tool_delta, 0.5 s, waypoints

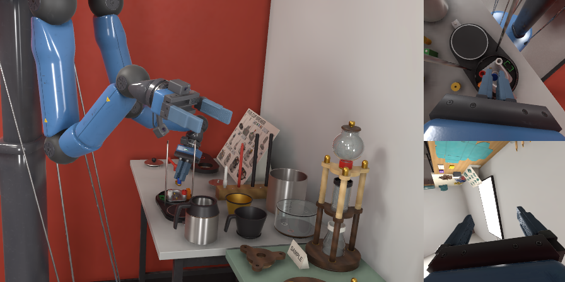R 14 236 973, 80 21 -57, 58 0 81, 94. L -80 678 1820, -27 87 -42, -85 -1 53, 14. Base. Camera 781, 2 28 96, 100 -7 0

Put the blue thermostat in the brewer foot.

R500501500500500500500 L492508531502500497486 B500500500
